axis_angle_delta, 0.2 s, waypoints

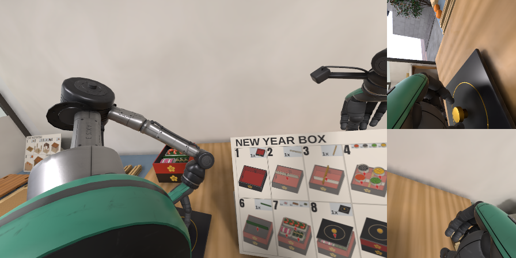R 657 135 237, 7 2 -100, 95 31 8, 18, tips 15 30 124, 20 63 125, 3 63 126, -13 63 122, -28 66 110. L 169 338 39, -34 -47 -82, 81 -58 0, 19, tips 16 -24 124, 16 -73 125, 6 -44 74, -10 -40 65, -22 -39 59. Base. Head 57 17. Camera 141 79 448, 45 80 -39, 83 -54 -16

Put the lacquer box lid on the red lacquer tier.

right position: 0.0 0.0 0.0; gripper: 1.8; thumb: 0.0 0.0 0.0; index: 0.0 0.0 0.0; middle: 0.0 0.0 -0.1; ring: 0.0 0.0 0.0; little: 0.0 0.0 0.0
left position: 0.0 -0.1 -0.5; rotation: 0.65 -0.67 -0.36 0.2; gripper: 1.6; thumb: 0.0 -0.4 -0.1; index: 0.1 0.5 -0.1; middle: 0.0 0.0 -0.1; ring: 0.0 -0.1 -0.1; little: 0.1 0.0 0.0
base: 0.0 0.0 0.0
head: -0.1 0.0
